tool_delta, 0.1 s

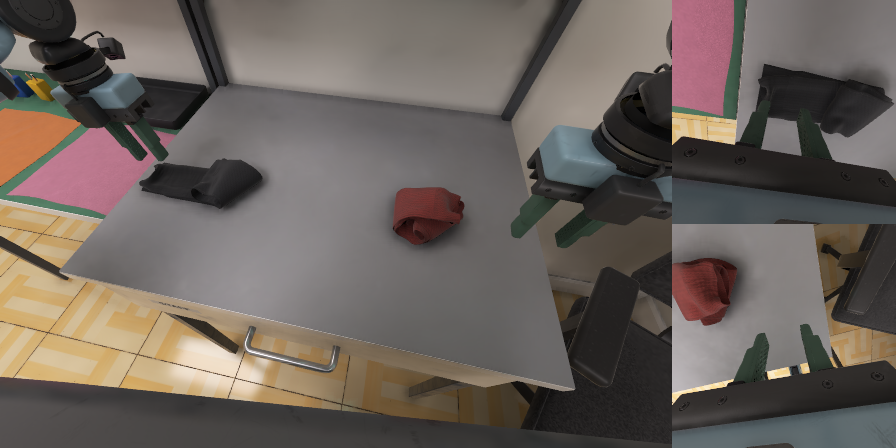R 245 272 181, 0 100 0, 96 0 -27, 40. L -324 320 376, 14 99 -4, 97 -14 -19, 35. Base. Head 5 55. Camera 505, 0 82 57, 100 0 0

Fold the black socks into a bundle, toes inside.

R500500500 L500482509511501498500 E499500
